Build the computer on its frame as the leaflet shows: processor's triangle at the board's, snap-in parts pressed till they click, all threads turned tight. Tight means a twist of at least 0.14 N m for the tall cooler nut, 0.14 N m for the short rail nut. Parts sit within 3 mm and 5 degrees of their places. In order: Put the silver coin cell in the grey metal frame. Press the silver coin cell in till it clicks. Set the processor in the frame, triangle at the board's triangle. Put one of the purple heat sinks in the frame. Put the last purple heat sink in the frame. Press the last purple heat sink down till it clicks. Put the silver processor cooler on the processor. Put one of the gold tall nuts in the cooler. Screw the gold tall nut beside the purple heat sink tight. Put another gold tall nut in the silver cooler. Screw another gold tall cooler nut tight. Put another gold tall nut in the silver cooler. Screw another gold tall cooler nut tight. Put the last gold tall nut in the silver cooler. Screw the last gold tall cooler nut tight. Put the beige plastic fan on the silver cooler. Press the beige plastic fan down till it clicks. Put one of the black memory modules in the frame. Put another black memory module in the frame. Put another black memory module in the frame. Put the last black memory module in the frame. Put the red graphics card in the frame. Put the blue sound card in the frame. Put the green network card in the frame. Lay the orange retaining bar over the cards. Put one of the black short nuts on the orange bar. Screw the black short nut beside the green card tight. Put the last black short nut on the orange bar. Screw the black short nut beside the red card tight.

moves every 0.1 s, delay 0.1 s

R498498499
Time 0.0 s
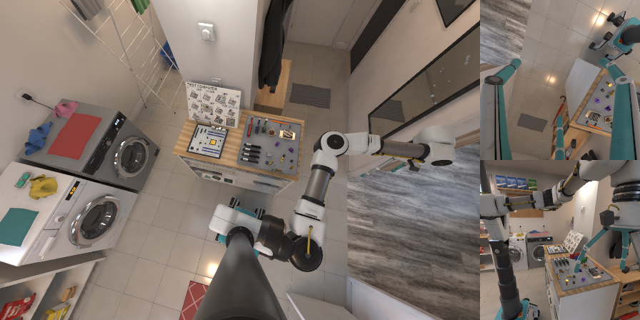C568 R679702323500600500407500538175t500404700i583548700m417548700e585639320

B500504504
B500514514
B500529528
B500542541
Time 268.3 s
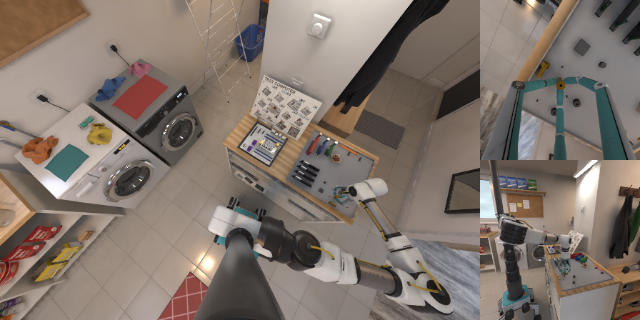C568 R651754289500600500547500588016t500487700i514508700m488507700e640655201

Ri482490492
Rt500512496
Rt500509497i485491494m514493494
Rt500507498i488493496m511495496
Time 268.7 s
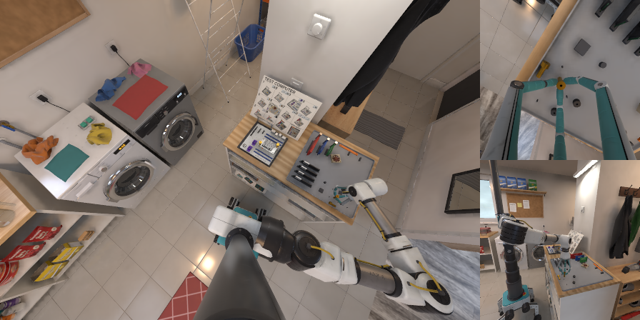C568 R651754289500600500547500588013t500488698i513508699m489506699e640655201

Ri488493495
Rm512495496
hold
hold
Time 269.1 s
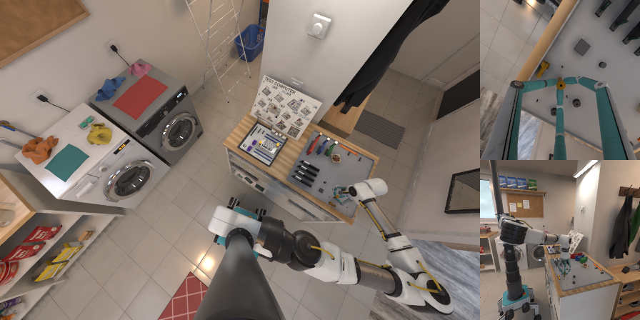C568 R651754289500600500547500588014t500488699i513508699m489506699e640655201

hold
R499498500
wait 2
R498485500
R496473501500499500500
R487466510500492500500
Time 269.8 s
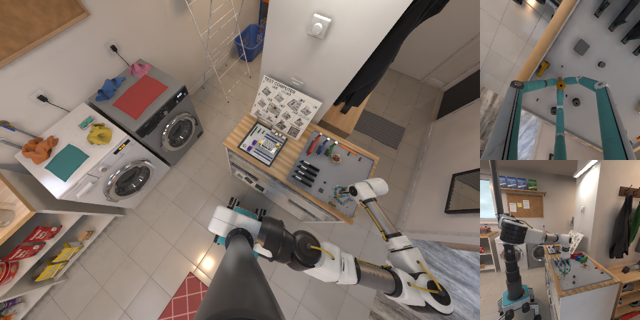C568 R651752289500600500547500588014t500488699i513508699m489506699e640654201

R475468521500482500500
R462475534499467499500
R453482542499455499500
R448486547499449499500e510509548
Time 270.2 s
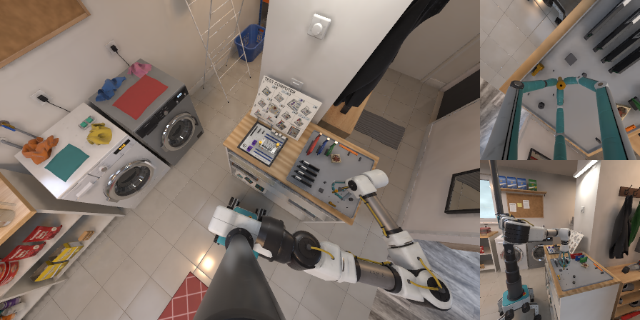C568 R643742297501600500523500597014t500488699i513507699m489506699e641655205

R446488549499448500500
R445489550499448500500
R444490550499448500500
R444491549499448500500
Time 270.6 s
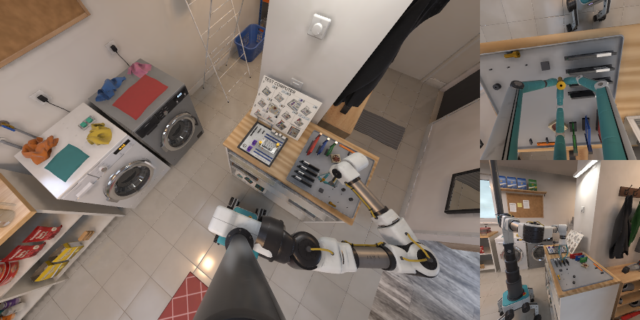C568 R625739315501600499460501592014t500488699i513507699m489506699e644658223

R444490549499449500500
R444490550500449501500e491502564
R444490550500449501500
R445490549500448500500
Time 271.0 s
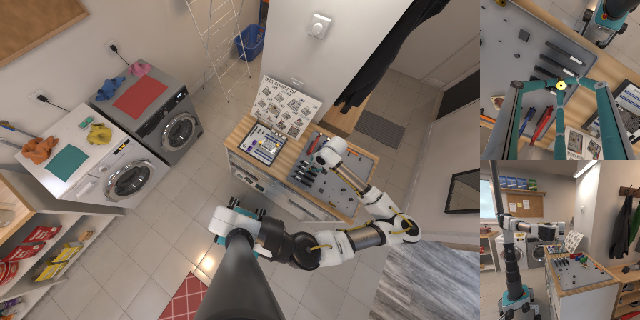C568 R606736332501600499414502551014t500488699i513507699m489506699e643661247

R445490549499448500500i486493495m513495495
R445490549499448500500t500509497i484492494m515494494
R444489550499449501500t500510497i482491493m517493493
R444490549500449501500t500511497m517492493e465495560
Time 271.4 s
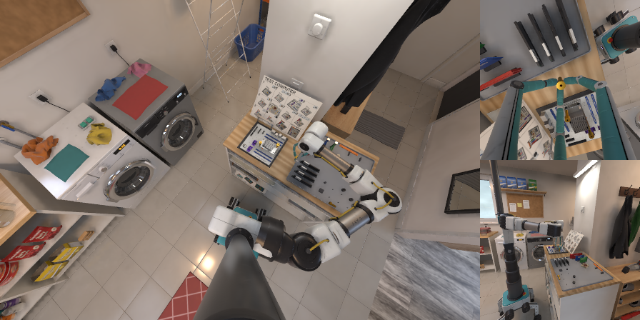C568 R587733350502600498400501490014t500488699i513508699m490507699e636661271

R444490549500449501500i481490492
R445490549500448500500
R445490549500448500500
R445490549500448500500
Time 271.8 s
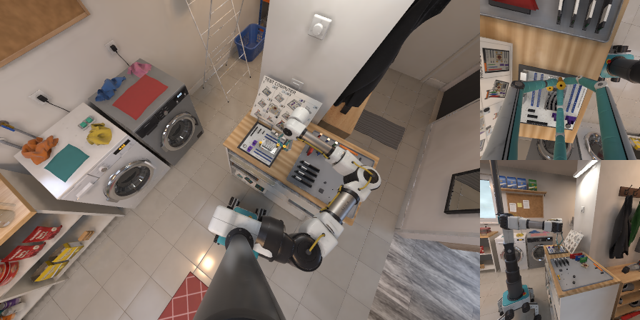C568 R569730367502600497425500434013t500488699i513508699m490506699e622659292

R445491549499448501500
R448496545499448501500
R454504540499451501500e449498533
R467517529500466501500
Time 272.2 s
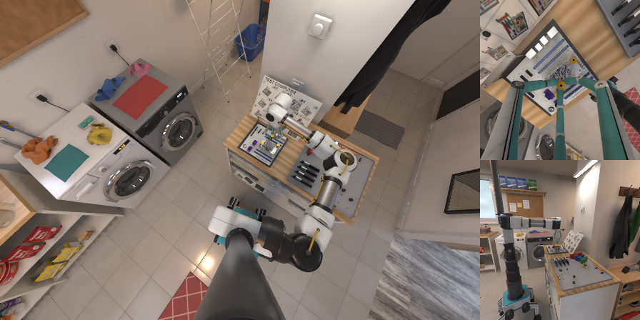C568 R551728384502600496479497402013t500488699i513508699m490506699e604658309

R479528518501483500500
R490532508
R496529503t501508497i484492494m515494494
R499517501t500506498i487493495m512496496
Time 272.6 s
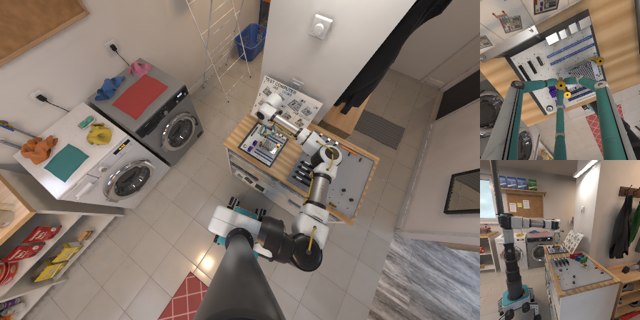C568 R545737391503600497501497400013t500488699i513508699m490506699e593661315

R498508499501500500500i486493495
hold
hold
hold
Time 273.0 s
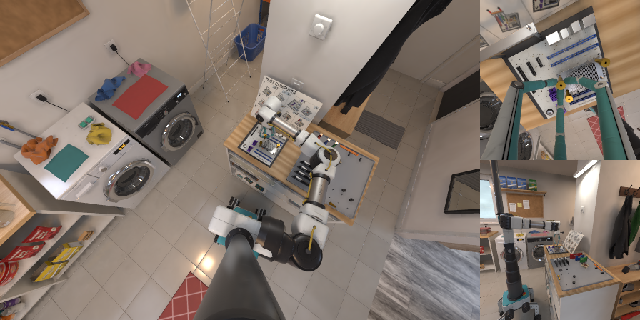C568 R544741391503600498501497400014t500488699i513508699m490507699e593664315

hold
R500500499
R501501499500500501500
R500502499
R500502499
R499502499
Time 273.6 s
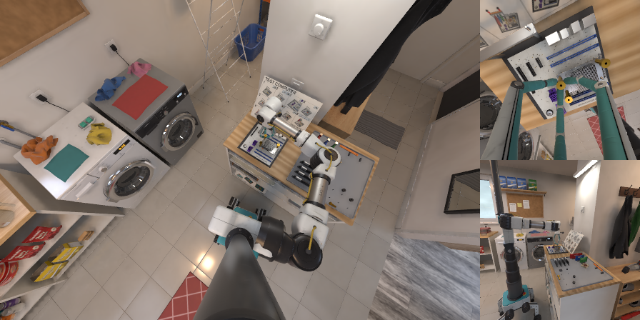C568 R545742391502600498501498400014t500488699i513508699m490507699e593664315

R499502499
R499503499
R499503499
R499503499501500500500
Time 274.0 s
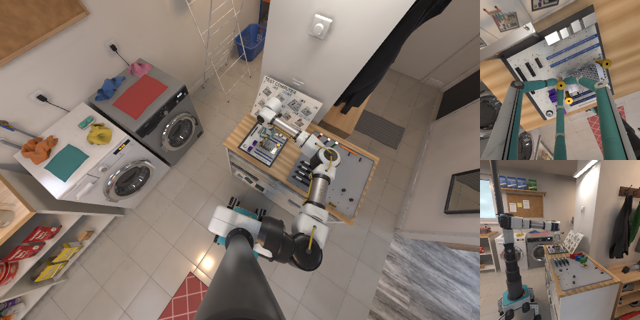C568 R545743391501600498501498400014t500488699i513508699m490507699e593665315

R499503498t501506498i485493494
R499505498502500501500
R499499500500500500500t501509497i482491493m515493494
R498498500t501510497i481491493m516493494
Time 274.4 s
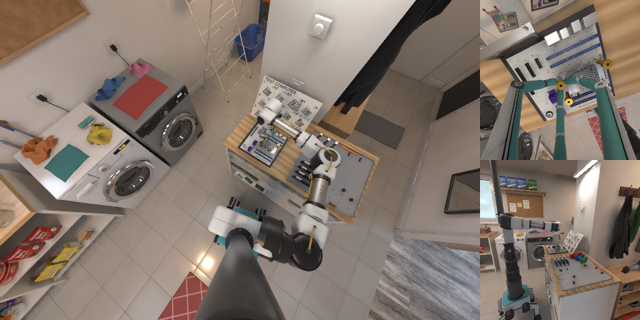C568 R545743391501600499501499400014t500487699i513508699m490507699e594665315

Rt501510497
Rt501510497i482491493
hold
hold
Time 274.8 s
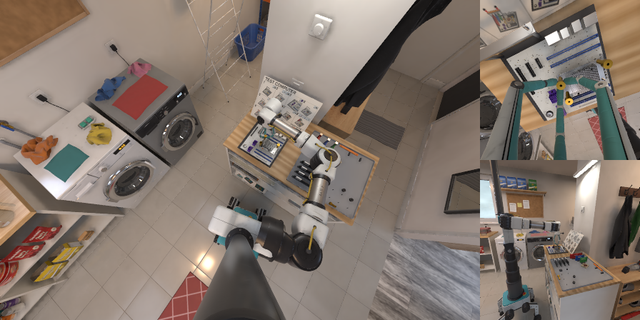C568 R545743391501600498501498400013t500488699i513508699m490506699e593665315

R498495499t501507498i485492494m513495495
R498490499t501506498i487493495m511496496
Rt501506498i485492494
R499494499t501506498
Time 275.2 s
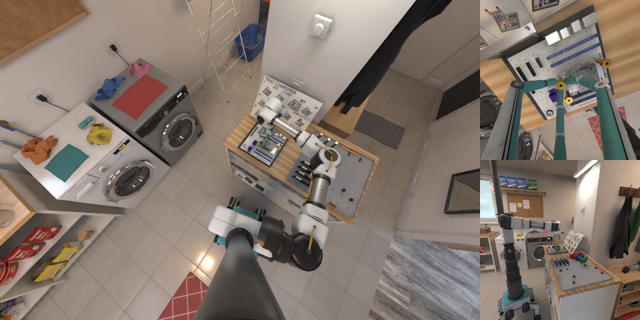C568 R544742391501600498501498400014t500487699i513508699m489506699e594665315

Rt501506498
R499498499
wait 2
R499501498
R499503498
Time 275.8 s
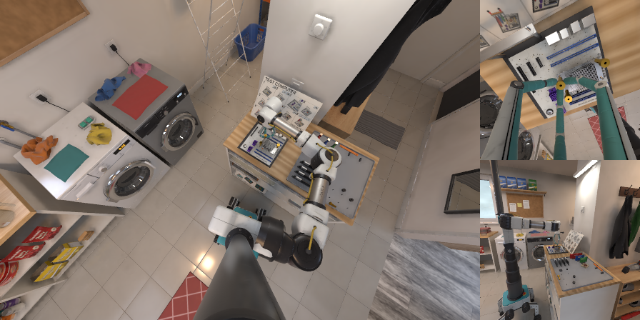C568 R545741391501600498501498400014t500487699i513507699m489506699e594664315

R499505498500499500500
R499504499
R499503499
R499502499
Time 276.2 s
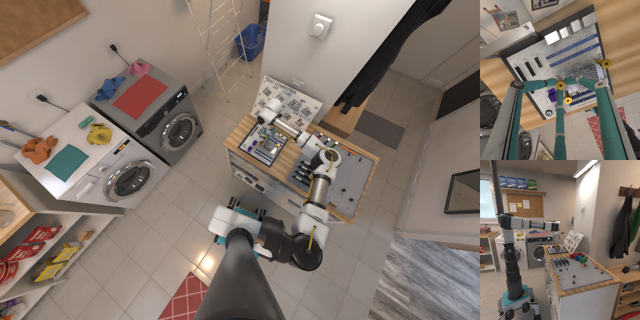C568 R545743390501600498502498400014t500487699i513507699m489506699e594665314

R498502499
R498502499
R499503500501500500500
R500505500501500501500t501507498m513496496
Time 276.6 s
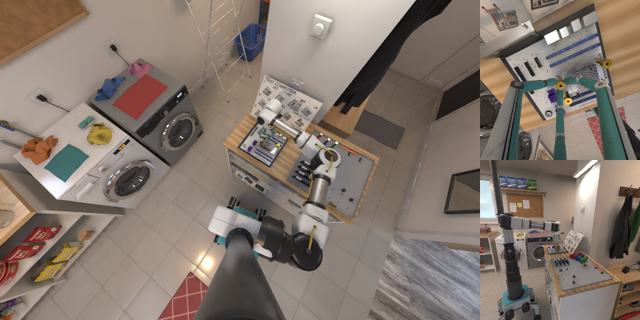C568 R545743390501600498502498400014t500487699i513507698m489506699e594666314

R499499500500500500500t501509497i483491493m515495494
R498498499500500500500t501510497i482490493m516494494
Rt501510497i482491493
R498499499t501510497i483491494
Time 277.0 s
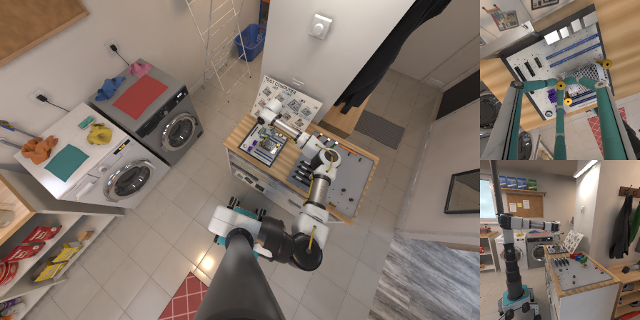C568 R545743390501600499502499400013t500488699i513507698m490506699e594666314

Rt501510497
hold
Rt501508498i484492494m514495495
R499497499t501506498i486493495m511496496
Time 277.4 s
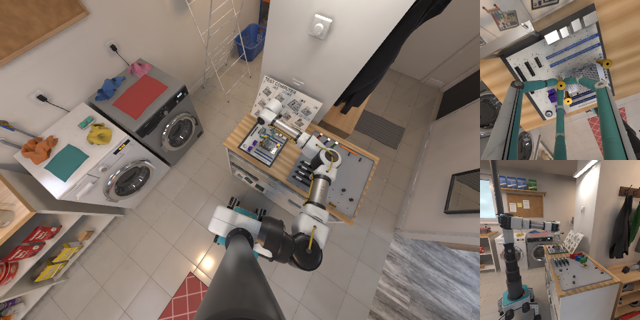C568 R545743390501600499502499400013t500488699i513508699m490507699e594666314

R499493499501500500500t501506498
R499492499t501506498i484492494
Rt501506498
hold
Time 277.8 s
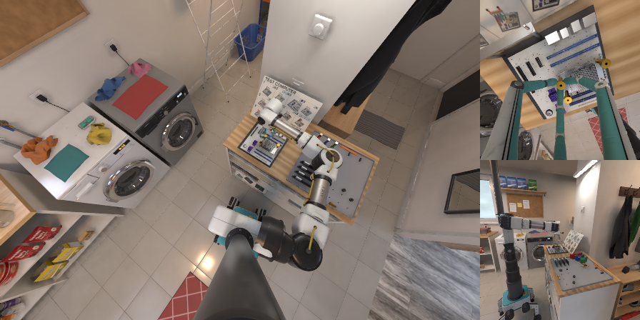C568 R545742390501600500502500400014t500487699i513508699m490507699e595665314

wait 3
R498499500
R497501501499501499500
R496502502499501498500
R496504501
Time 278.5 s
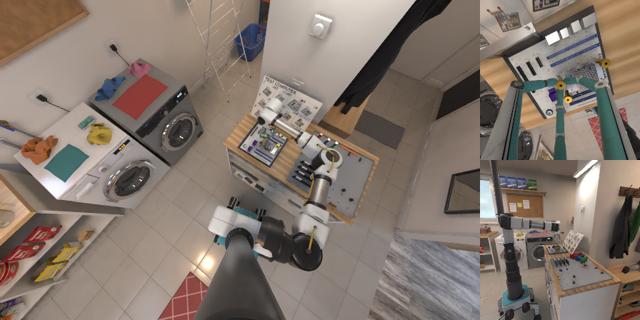C568 R544742391501600500501500400014t500487699i513508699m490507699e595665314

R498503500
R499503499
R500502499
R499502499
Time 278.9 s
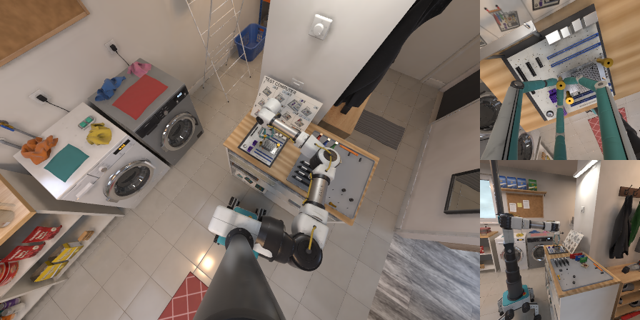C568 R544743391502600499501499400014t500487699i513508699m490507699e593666315

R499502499
R500503499501500501500
R501503499
R501504499501500502500
